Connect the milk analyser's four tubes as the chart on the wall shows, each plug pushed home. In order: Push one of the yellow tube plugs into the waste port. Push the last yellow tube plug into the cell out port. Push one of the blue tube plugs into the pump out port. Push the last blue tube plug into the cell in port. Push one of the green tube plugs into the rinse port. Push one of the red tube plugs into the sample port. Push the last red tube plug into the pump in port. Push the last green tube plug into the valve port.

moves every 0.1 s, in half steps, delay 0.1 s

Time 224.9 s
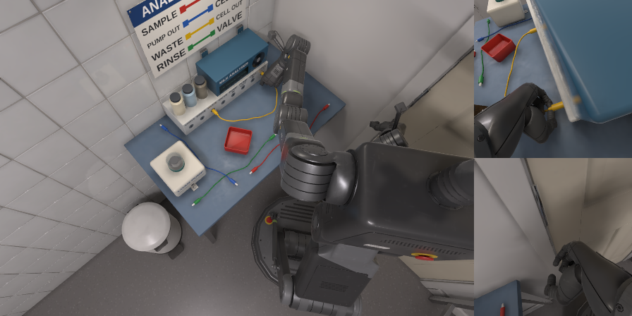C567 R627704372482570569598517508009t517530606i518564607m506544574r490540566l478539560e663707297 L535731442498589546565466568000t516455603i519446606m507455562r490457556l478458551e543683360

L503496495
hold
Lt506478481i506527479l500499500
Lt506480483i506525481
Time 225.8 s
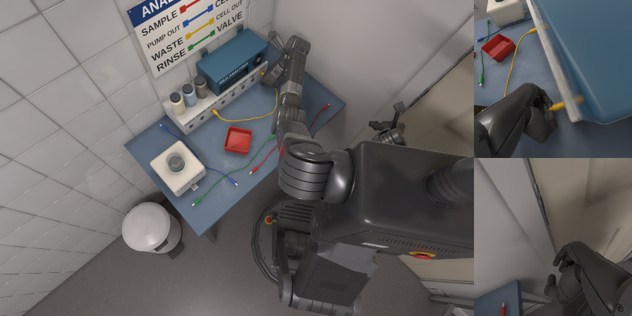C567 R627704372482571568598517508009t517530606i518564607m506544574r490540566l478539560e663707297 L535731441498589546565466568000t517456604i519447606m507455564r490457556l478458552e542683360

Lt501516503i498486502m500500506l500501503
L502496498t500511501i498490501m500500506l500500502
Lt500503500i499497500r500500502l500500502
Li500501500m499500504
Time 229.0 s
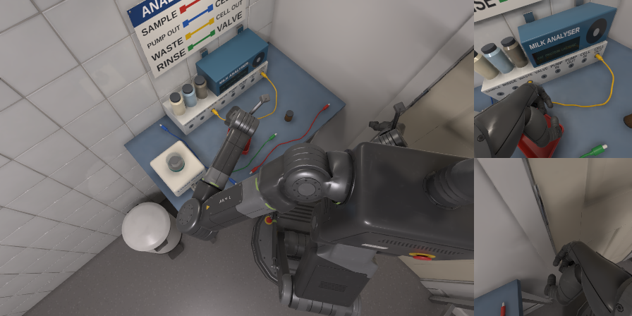C567 R627704371482570569598517508009t517530606i518564607m506544574r490540566l478539560e663707296 L510718379538591513562485423009t517470606i518436608m506457574r490460566l478461559e475679281

L480500447502544502500
L478500449502542502500e485436444
L478502449504542501500e501454442
L480502449506542501500e514472444
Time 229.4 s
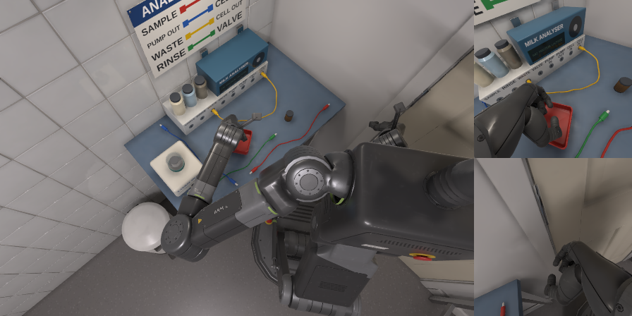C567 R627704371482571569598517508009t517530606i518564607m506544574r490540566l478539560e664707296 L506718368540592504537488408009t517470606i518435608m506457574r490460566l478461559e470666269

L480502449504544501500e519484449
L480502449504544501500e523492456
L480502449504544501500e528502459
L482502449506542501500e533512464
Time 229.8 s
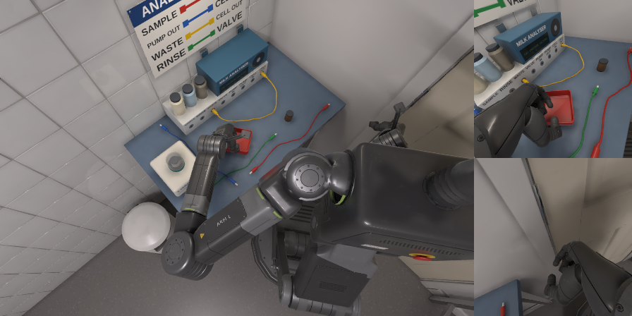C567 R627704371482570569598517508009t517530606i518564607m506544574r490540566l478539560e663707297 L501718357539592496510491401009t517470606i518435608m506457574r490460566l478461559e473662259

L482504449506544501500e539528471
L482504449506544501500e540536479
L482506449504544499500e538542487
L480508449504544499500e536542496
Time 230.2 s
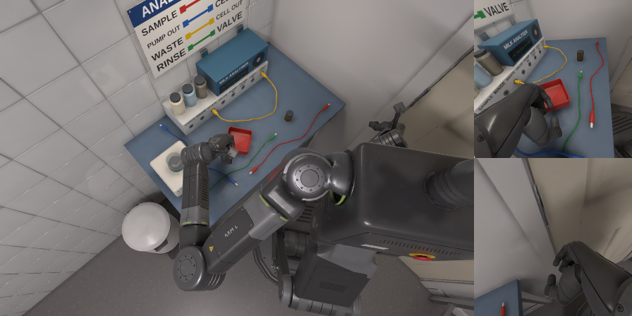C567 R627704371482571569598517508009t517530606i518564607m506544574r490540566l478539560e663707297 L497719347537592489482496402009t517470606i518435608m506457574r490460566l478461559e481666253

L480512449504544499500e533542503
L482516449504544501500e530540506
L486520454504540501500e524532507
L488524466504530501500e513518505
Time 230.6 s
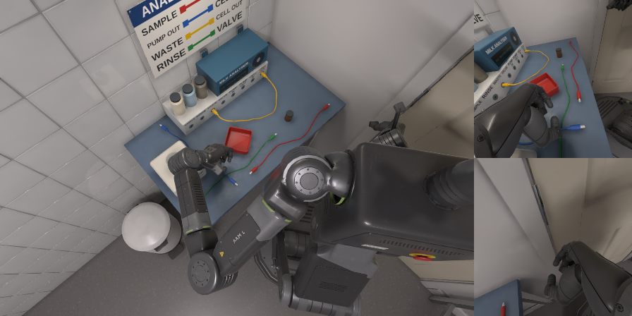C567 R627704371482570569598517508009t517530606i518564607m506544574r490540566l478539560e663707297 L493722336533593482454499411009t517470606i518436608m506457574r490460566l478461559e487674252

L494522481502518502500
L498514492
hold
hold
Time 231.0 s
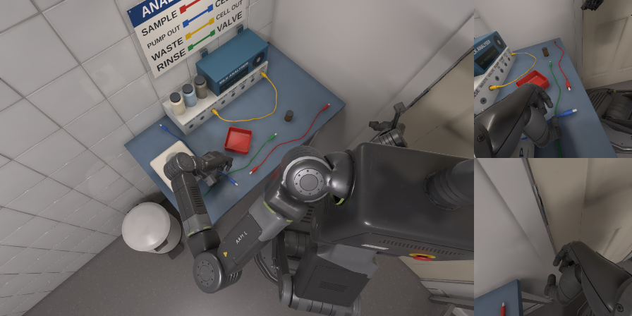C567 R627704371482571569598517508009t517530606i518564607m506544574r490540566l478539560e664707297 L491726331529593480442501419009t517470606i518435608m506457574r490460566l478461559e489677253

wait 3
L503498503
hold
L505498503
hold
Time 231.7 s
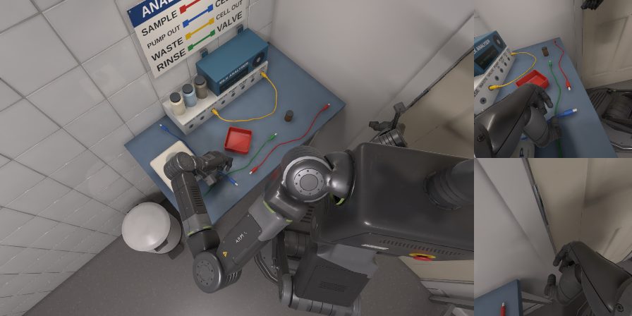C567 R627704371482571569598517508009t517530606i518564607m506544574r490540566l478539560e664707297 L491726331529593479442500419009t517470606i518435608m506457574r490460566l478461559e489677253

hold
hold
L510512498
L517526494
L523544493500502500500
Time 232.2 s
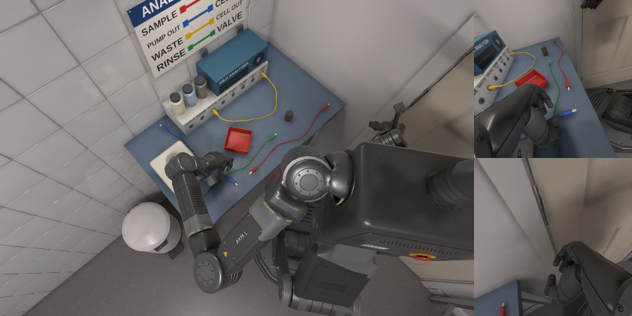C567 R627704371482571569598517508009t517530606i518564607m506544574r490540566l478539560e664707297 L492728331529593479442500419009t517470606i518435608m506457574r490460566l478461559e490677253

L521550493
L517544494
L510528498
L504512499
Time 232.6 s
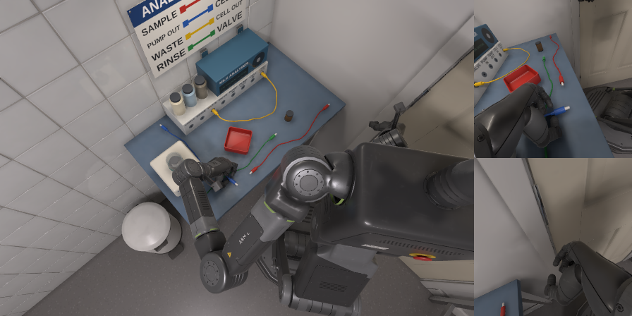C567 R627704371482571569598517508009t517530606i518564607m506544574r490540566l478539560e664707297 L495737329529593479441500419009t517470606i518435608m506457574r490460566l478461559e493680252

hold
hold
Lt500495500i500505500
L502500500498500498500
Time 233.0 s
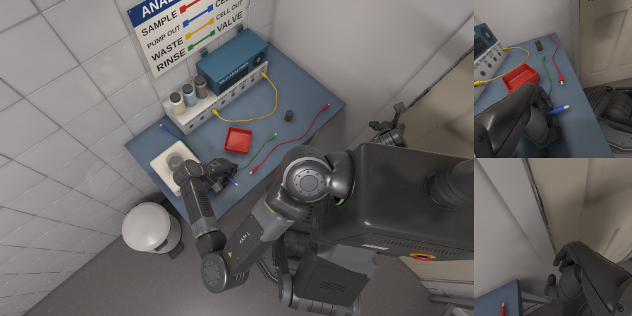C567 R627704371482570569598517508009t517530606i518564607m506544574r490540566l478539560e663707297 L495737329529593479441500419009t518470606i518436608m506457574r490460566l478461559e494680252

hold
L502500500498500500500i501505500
Li501505500
L502498500t500499500i501506500
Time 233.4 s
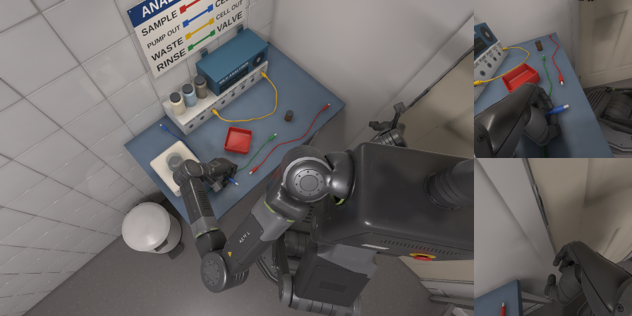C567 R627704371482571569598517508009t517530606i518564607m506544574r490540566l478539560e663707297 L495737329530593479441500419002t518465606i518440608m506457574r490460566l478461559e493680253

L503490503498496500500t500498500i500506499
L505478511498490500500t500497500i500506499
L507456523496480499500t500501500i500503499
L509440533494470499500t501497497i501504497m500500499r500500499l501500499
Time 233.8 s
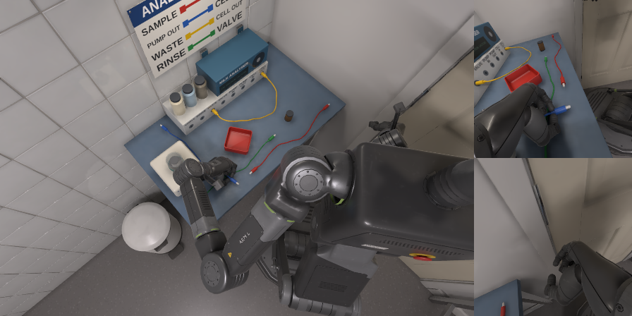C567 R627704371482570569598517508009t517530606i518564607m506544574r490540566l478539560e663707297 L496735330530593479445499417000t517465607i519445609m506457574r490460566l478461559e494680252

L512432543494464499500t501492494i502509494m500500497r500500497l501500497
L513434548493460497500t502487492i503512492
L514440552493460497500t501486493i502512493m500500497r500500497
L512448553493458497500i502512493m500500497r500500497l500500498
